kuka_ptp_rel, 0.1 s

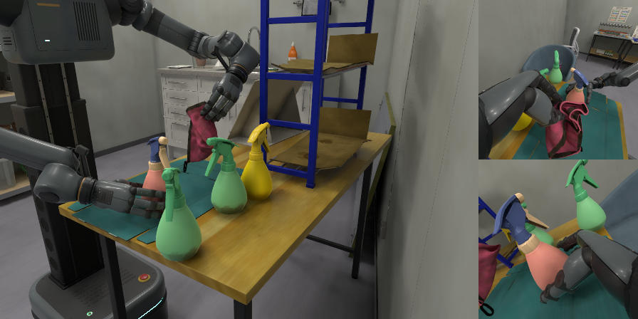R joints 15 46 -62 94 73 12 44, 503 -58 49, 10 93 -36, 99 -11 0, 96, tips 17 -12 122, 29 102 125, 6 107 124, -18 106 121. L joints 26 59 -31 104 105 -60 -3, 509 143 220, -43 -47 -77, -74 67 0, 2, tips 13 -29 123, 23 -46 123, 6 -48 125, -12 -46 120. Torso joints 728. Base. Camera 1148 -534 413, -58 75 -34, 79 61 -1

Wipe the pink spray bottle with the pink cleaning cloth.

R: PTP_REL {A1 -0.03, A2 2.62, A3 -0.07, A4 1.87, A5 -0.39, A6 0.36, A7 1.57}
L: GRIP(0.0)
